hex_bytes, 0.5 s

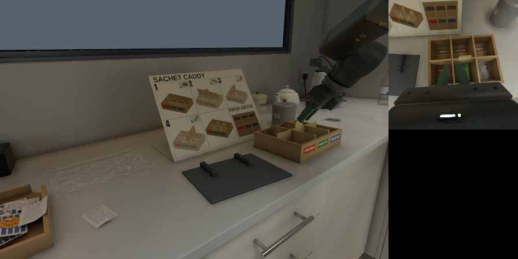R 340 184 683, -29 80 52, 84 -5 54, 22. Base. Camera 1203, -1 29 96, 100 5 0

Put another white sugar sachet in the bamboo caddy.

84723779980282979BCDA800800800
